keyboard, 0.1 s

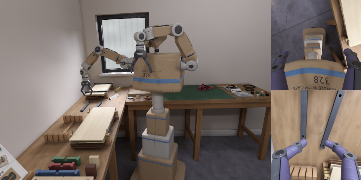R -514 524 1657, 0 100 0, 100 0 1, 40, tips 0 -28 146, 0 28 147. L 30 223 1206, 1 100 0, -93 0 38, 126, tips 0 75 146, 0 -74 147. Base. Camera 688, -1 29 96, 100 5 0

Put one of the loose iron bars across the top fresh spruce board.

L> d1 B 3 -18 -0.9
